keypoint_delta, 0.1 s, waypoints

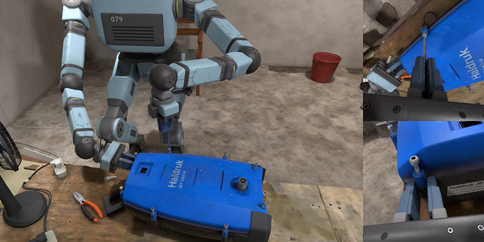R -173 641 659, 95 27 -17, -18 0 -98, 15. L -58 497 677, 0 100 0, 53 0 -85, 3. Camera 742, -1 57 82, 100 1 0

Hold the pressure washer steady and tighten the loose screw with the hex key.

R500499500497502485502502514 L499501503492500503506500499
